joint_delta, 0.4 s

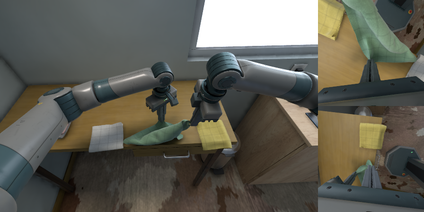R joints 71 42 -70 134 77 -100 -3, 468 -155 1003, 12 8 -99, -99 0 -12, 2. L joints 67 10 -79 91 67 -97 -66, 575 -39 889, 0 -1 -100, -59 80 -1, 2. Torso joints 766. Base. Head -3 49. Camera 134 -6 1488, 66 -3 -75, -5 -100 0

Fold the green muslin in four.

R522503524524518499519502 L517546540602522459642498
